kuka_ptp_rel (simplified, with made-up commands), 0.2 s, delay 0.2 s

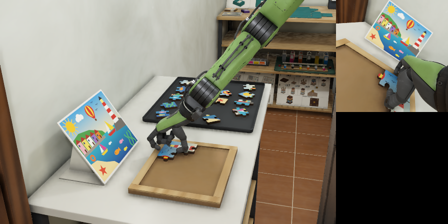R joints 0 37 60 -55 86, 367 -576 20, 4 0 -100, 10 -99 0, 31, tips 15 15 108, 16 79 108, 6 43 72, -10 41 63. Torso joints 894. Base. Camera 1340 -143 623, -84 -37 -40, -39 92 -3

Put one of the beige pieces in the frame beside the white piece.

PTP_REL {A1 -2.12, A2 1.11, A3 4.35, A4 -2.36, A5 0.95}
GRIP(30.7)
